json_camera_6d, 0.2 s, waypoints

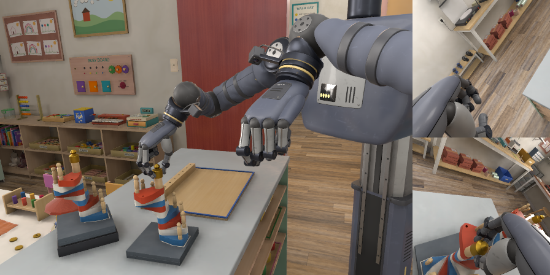R -131 92 880, 5 96 27, -91 15 -39, 17, tips 10 31 123, 24 62 125, 6 63 125, -10 43 56, -22 42 51. L 93 45 526, 5 96 27, 74 -21 64, 9, tips 18 -30 106, 18 -64 107, 7 -44 74, -10 -40 66, -22 -39 59. Base. Camera 541, -5 -96 -26
{"right": {"position": [-0.131, 0.092, 0.880], "rotation": [0.412, 0.224, -0.883, -0.910, 0.155, -0.385], "gripper": 0.017, "thumb": [0.010, 0.031, 0.123], "index": [0.024, 0.062, 0.125], "middle": [0.006, 0.063, 0.125], "ring": [-0.010, 0.043, 0.056], "little": [-0.022, 0.042, 0.051]}, "left": {"position": [0.093, 0.045, 0.526], "rotation": [-0.668, -0.166, 0.725, 0.742, -0.214, 0.635], "gripper": 0.009, "thumb": [0.018, -0.030, 0.106], "index": [0.018, -0.064, 0.107], "middle": [0.007, -0.044, 0.074], "ring": [-0.010, -0.040, 0.066], "little": [-0.022, -0.039, 0.059]}, "base": [0.000, 0.000, 0.000]}

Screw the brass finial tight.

{"right": {"position": [-0.130, 0.094, 0.881], "rotation": [0.256, 0.247, -0.935, -0.965, 0.117, -0.234], "gripper": 0.002, "thumb": [0.026, 0.052, 0.117], "index": [0.022, 0.053, 0.122], "middle": [0.006, 0.051, 0.120], "ring": [-0.011, 0.042, 0.056], "little": [-0.021, 0.041, 0.051]}, "left": {"position": [0.093, 0.045, 0.526], "rotation": [-0.668, -0.166, 0.725, 0.742, -0.214, 0.635], "gripper": 0.009, "thumb": [0.018, -0.029, 0.106], "index": [0.018, -0.064, 0.107], "middle": [0.007, -0.044, 0.074], "ring": [-0.010, -0.040, 0.066], "little": [-0.021, -0.040, 0.059]}, "base": [0.000, 0.000, 0.000]}
